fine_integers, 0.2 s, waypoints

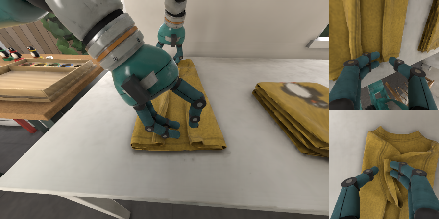R 670 21 42, 37 14 -92, 21 -98 -6, 25, tips 0 -21 145, 12 21 146, -12 20 147. L 332 -22 46, 1 -55 -84, -1 -84 55, 20, tips 0 19 145, 12 -18 147, -12 -18 146. Base. Head 3 42. Camera 188 5 214, 74 4 -67, 5 -100 0
67046,2092,4240,-29658,-2960,-5987,2468,0,-2137,14538,1151,2054,14620,-1152,2028,14684,33201,-2211,4619,25642,-60,164,2008,0,1918,14537,1152,-1789,14686,-1152,-1812,14647,0,0,0,538,7345

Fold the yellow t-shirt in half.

66588,3711,4903,-29294,-2791,-6215,2441,0,-2156,14555,1152,2038,14623,-1152,2015,14659,33307,-566,5583,26608,-56,148,2017,0,1941,14542,1151,-1779,14698,-1151,-1847,14653,13,0,0,538,7342
